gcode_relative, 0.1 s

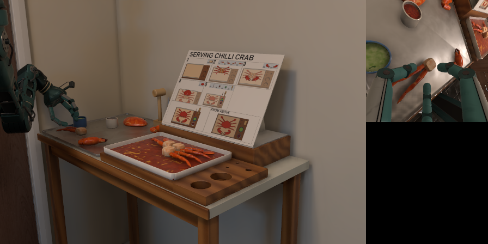R 470 221 67, 23 -64 -74, -81 -55 23, 52, tips 0 -34 153, 30 17 153, -30 17 153. Base. Camera -384 -1147 434, 72 64 -25, 66 -75 -2

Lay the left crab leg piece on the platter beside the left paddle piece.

G91 G1 X0.2 Y-0.4 Z-8.1 A0.0 B0.0 C0.0 S51.5
